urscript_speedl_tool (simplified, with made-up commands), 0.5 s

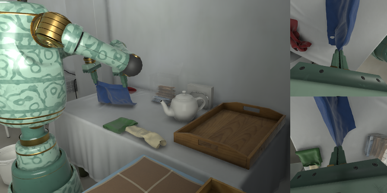R -127 337 1250, 11 99 12, 51 -15 85, 2. L -313 336 1361, 12 99 12, -50 16 -85, 2. Base. Camera 495, -1 31 95, 100 5 0

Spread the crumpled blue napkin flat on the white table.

right: speedl(in_tool([-0.007, 0.066, -0.132, -0.26, -0.04, 0.32]), a=5)
right: rq_move(255)
left: speedl(in_tool([0.015, -0.133, -0.120, 0.27, 0.03, 0.32]), a=5)
left: rq_move(255)
set_base([0.000, 0.000, 0.000])
